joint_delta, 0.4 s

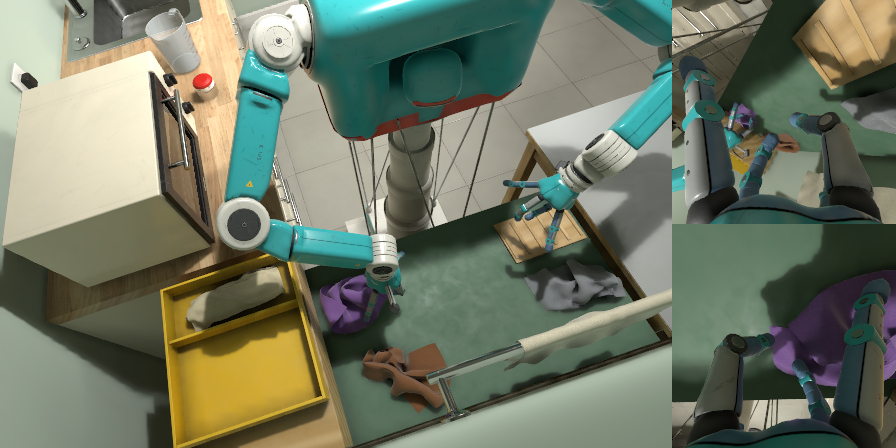R joints 51 40 -91 97 56 -62 -147, 348 -192 787, 0 0 -100, -72 -70 0, 32, tips 0 -23 123, 93 0 112, 0 22 123, -96 0 108. L joints 29 58 -59 119 71 -50 -30, 320 159 905, 2 -57 -82, -8 82 -57, 22, tips 0 18 123, 92 0 112, 0 -17 123, -90 0 114. Torso joints 575. Base. Camera 670 -264 1773, -48 0 -88, 25 96 -14

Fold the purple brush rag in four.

R490487496469497516488501t500499500i503500497m500501500r499500500 Lt500501500i504500496m500500500r497500497 B500500500
